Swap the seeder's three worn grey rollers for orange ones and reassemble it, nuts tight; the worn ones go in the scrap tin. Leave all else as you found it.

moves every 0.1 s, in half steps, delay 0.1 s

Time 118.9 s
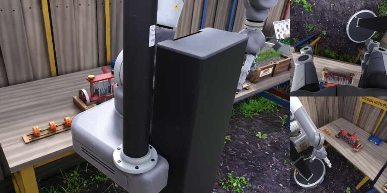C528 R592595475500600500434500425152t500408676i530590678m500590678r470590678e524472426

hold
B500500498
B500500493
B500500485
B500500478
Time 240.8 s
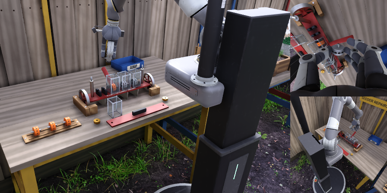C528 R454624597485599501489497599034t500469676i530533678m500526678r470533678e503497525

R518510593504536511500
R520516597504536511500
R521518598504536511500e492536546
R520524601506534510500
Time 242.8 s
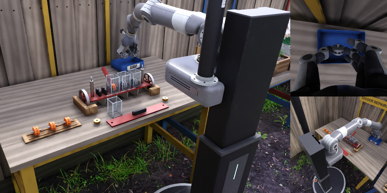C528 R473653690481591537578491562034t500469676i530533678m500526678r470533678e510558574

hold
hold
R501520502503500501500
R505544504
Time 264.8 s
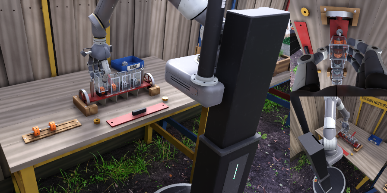C528 R447638561499600501442499581048t500464676i530534678m500535678r470534678e495500507

R502510499
R500510500
R501510502
R501510502
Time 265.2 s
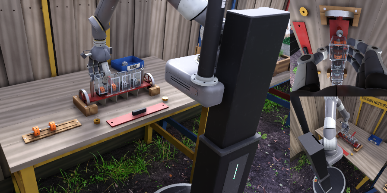C528 R447640560499600501442499581048t500464676i530534678m500535678r470534678e494501508

R502510499
R502512499
R500512500
R500510500
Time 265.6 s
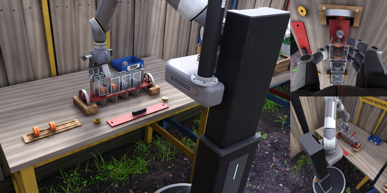C528 R448643561499600501442499581048t500464676i530534678m500535678r470534678e493502508

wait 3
R500500500t500506499i500497499m500496499r500497499
Rt500499500i500499500m500499500r500499500
Rt500499500i500502500m500502500r500502500
Rt500498500i500503500m500503500r500503500
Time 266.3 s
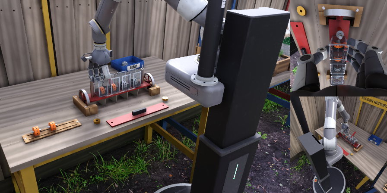C528 R447644561499600501442498581050t500462676i530534678m500535678r470534678e493503509

Rt500497500i500504500m500504500r500504500
Rt500492500i500508500m500507500r500508500
Rt500493500
hold
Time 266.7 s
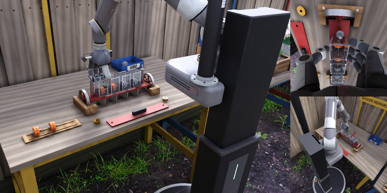C528 R447644561499600501442499581060t500458676i530541678m500541678r470540678e493503509

hold
hold
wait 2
R500488500
R500470500
